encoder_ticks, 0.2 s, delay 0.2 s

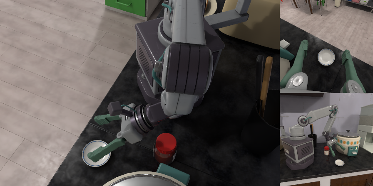R joints 28 64 143 -118 67 42, 167 -291 958, -21 -82 -54, -91 36 -20, 100. Camera 508 -306 1609, -54 20 -82, 34 94 0
2370,2777,3677,708,2814,2530,100

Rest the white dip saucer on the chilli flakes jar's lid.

2423,2884,3698,532,2955,2420,100
